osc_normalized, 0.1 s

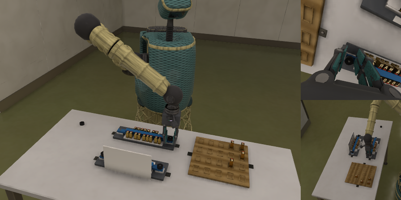R 618 -34 933, 1 0 -100, -22 -97 -1, 31. Base. Camera 1622 -180 1703, -87 4 -49, 3 100 2

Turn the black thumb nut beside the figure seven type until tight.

[0.000, 0.021, 0.002, -0.001, 0.000, 0.312, 0.28, 0.000, 0.000, 0.000]
